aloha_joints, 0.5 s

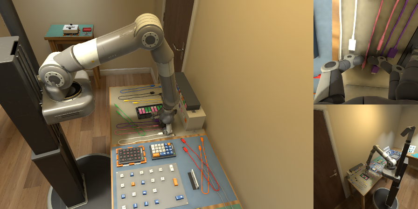R joints 18 59 9 106 -20 19 -94, 542 -63 807, -1 7 -100, -1 100 7, 8, tips 0 -17 158, 30 125 157, 0 15 160, -30 125 157. Torso joints 900. Base. Camera 150 -727 1716, 33 66 -68, 92 -39 7
[0.314, 1.033, 0.165, 1.858, -0.347, 0.332, -1.635, 0.05, 0.000, -0.017, 0.158, 0.030, 0.125, 0.157, 0.000, 0.015, 0.160, -0.030, 0.125, 0.157, 0.900, 0.000, 0.000, 0.000]

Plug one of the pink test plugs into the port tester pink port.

[0.309, 1.047, 0.161, 1.852, -0.347, 0.317, -1.627, 0.04, 0.000, -0.015, 0.158, 0.030, 0.125, 0.157, 0.000, 0.013, 0.160, -0.030, 0.125, 0.157, 0.900, 0.000, 0.000, 0.000]
